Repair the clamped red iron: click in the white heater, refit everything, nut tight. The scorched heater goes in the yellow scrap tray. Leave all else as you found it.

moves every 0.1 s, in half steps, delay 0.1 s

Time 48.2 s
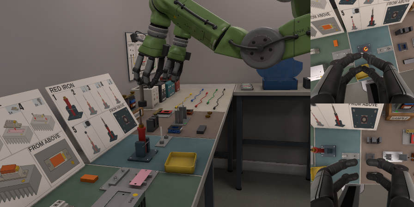C512 R513536524472596508527500596017t518483631i518516630m482516630r482484630e601503501 L491527463471594518553500585001t518507647i518491647m482495645r482505645e567504415

R452514403500476500500 L460500421500478500500
R451512401500476500500 L468498431498480501500
R454512402500474500500 L473498433498480501500
R454512402500474500500 L475496432498480501500
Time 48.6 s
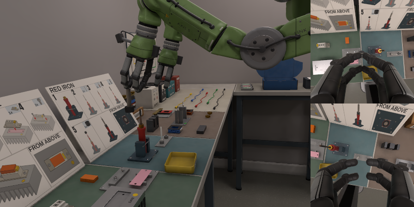C512 R503539504472596504510499599017t518483631i518516630m482516630r482484630e595503498 L482527447469594514540500592001t518507647i518491647m482495645r482505645e565504412

R454514402497474499500 L477498432500482500500
R453514405497476499500 L479498433500482500500
R456522412498478501500 L483500431498482501500
R462532422498480501500 L483500427498480501500
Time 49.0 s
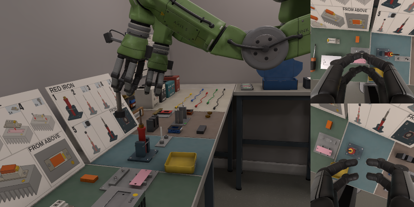C512 R493543484474596499493499600017t518483631i518516630m482516630r482484630e585503493 L477527433468594510527499596001t518507647i518491647m482495645r482505645e563504409

R478548451498486501500 L485498420498478501500
R491558478 L487496415501478502500
R500558496 L492496428501480502500
R503546503 L496498448498486501500
